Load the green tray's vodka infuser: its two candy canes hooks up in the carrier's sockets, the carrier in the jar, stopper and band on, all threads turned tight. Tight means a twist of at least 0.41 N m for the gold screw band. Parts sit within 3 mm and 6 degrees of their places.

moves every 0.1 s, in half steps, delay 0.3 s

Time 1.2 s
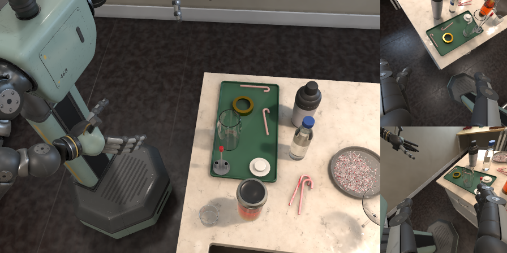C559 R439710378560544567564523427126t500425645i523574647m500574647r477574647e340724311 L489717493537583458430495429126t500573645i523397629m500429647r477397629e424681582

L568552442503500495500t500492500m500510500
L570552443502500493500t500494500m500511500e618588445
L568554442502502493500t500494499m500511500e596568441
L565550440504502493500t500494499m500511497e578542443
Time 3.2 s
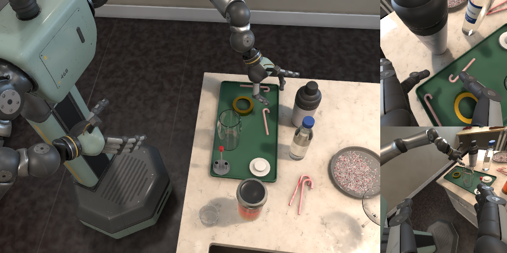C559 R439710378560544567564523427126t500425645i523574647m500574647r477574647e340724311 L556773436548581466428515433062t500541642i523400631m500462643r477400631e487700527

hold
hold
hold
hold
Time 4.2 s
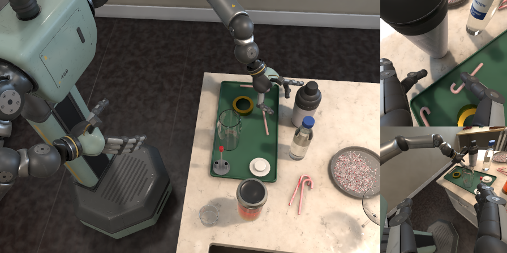C559 R439710378560544567564524427126t500425645i523574647m500574647r477574647e340724311 L558778435550580467428517433065t500543641i523400631m500460643r477400631e488699524

L499500502
L499506502
L499510504
L497510505
L497508505
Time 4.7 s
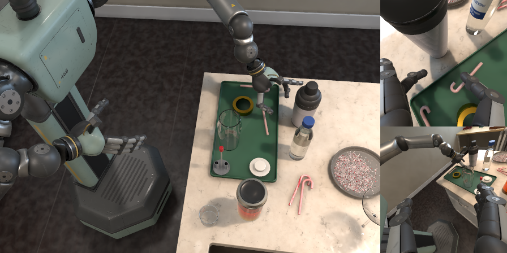C559 R439710378560544567564524427126t500425645i523574647m500574647r477574647e340724311 L558778435550580467428517433065t500543641i523400631m500460643r477400631e488699524

L497510505e501496498
L497510505
L499508502500502500500
L499508502
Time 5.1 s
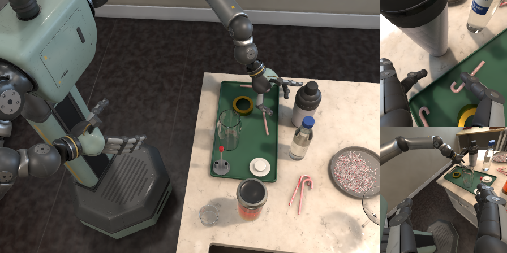C559 R439710378560544567564524427126t500425645i523574647m500574647r477574647e340724311 L558781436550580467428517433065t500543641i523400631m500460643r477400631e488700524

L499508502
L497510503e502498493
L497510503
L498508500
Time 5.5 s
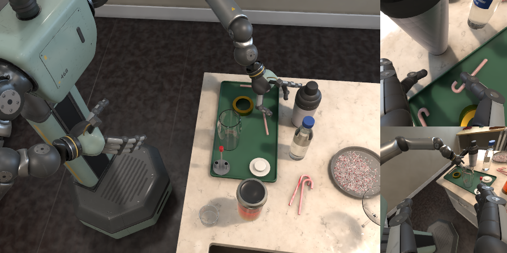C559 R439710378560544567564524427126t500425645i523574647m500574647r477574647e340724311 L558783436549580467427517433065t500543641i523400631m500460643r477400631e488700524

L498510500
L499510502
L499510502
L499510502
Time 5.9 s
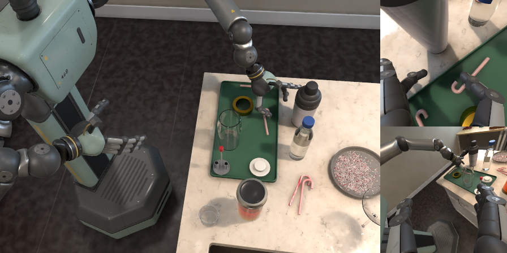C559 R439710378560544567564524427126t500425645i523574647m500574647r477574647e340724311 L557786436549580466427517433065t500543641i523400631m500460643r477400631e488700523

L498510500e503496489
L499498502e501502496
Le500504500
hold
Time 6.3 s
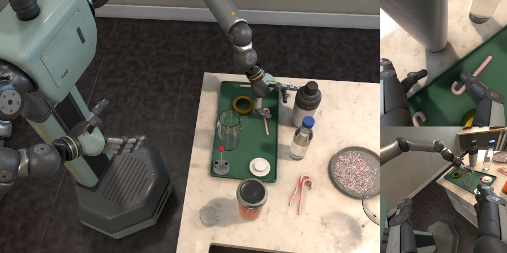C559 R439710378560544567564523427126t500425645i523574647m500574647r477574647e340724311 L557788436550580466427517433065t500542641i523400631m500460643r477400631e489700523

hold
hold
hold
L495498497
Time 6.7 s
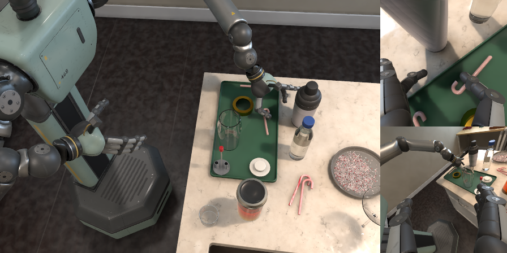C559 R439710378560544567564524427126t500425645i523574647m500574647r477574647e340724311 L557788436549580466427517433065t500542641i523400631m500460643r477400631e488701523

L490496492e505486486
L480496486e506478484
L473498482
L470498481
L470500479
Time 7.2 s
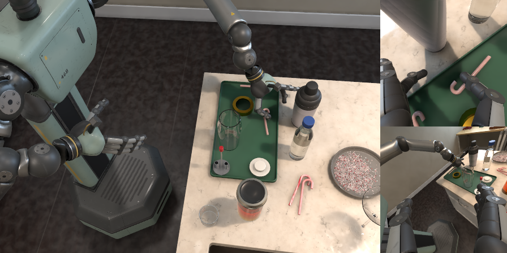C559 R439710378560544567564524427126t500425645i523574647m500574647r477574647e340724311 L556787435550580466427517433065t500542641i523400631m500460643r477400631e489698522

L472498478
L472500480
L483498490
L493498498
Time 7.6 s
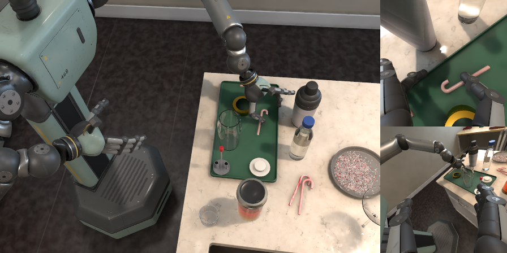C559 R439710378560544567564524427126t500425645i523574647m500574647r477574647e340724311 L551787431550580467427517433065t500542641i523400631m500460643r477400631e489698520

hold
hold
hold
hold
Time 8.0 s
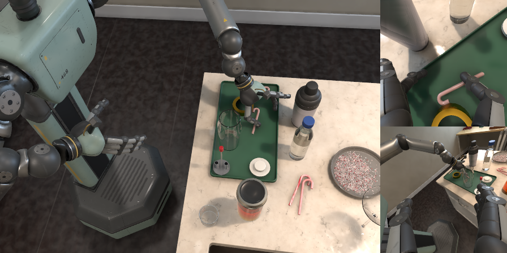C559 R439710378560544567564524427126t500425645i523574647m500574647r477574647e340724311 L547787428550580467427517433065t500543641i523400631m500460643r477400631e490698519

L499494502
L501486504
L505468511500498502500
L508456523503494503500
L511458553506484509500
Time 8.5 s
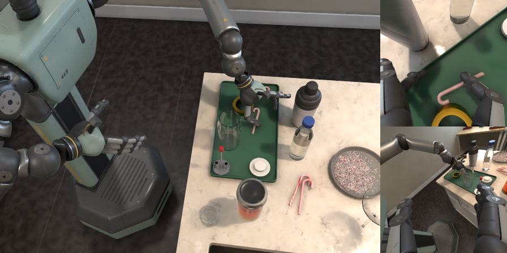C559 R439710378560544567564524427126t500425645i523574647m500574647r477574647e340724311 L548786428550580467427517433065t500543641i523400631m500460643r477400631e490697519

L511470584510476514500
L513476600512474516500
L513480602514474515500
L514480604514472515500
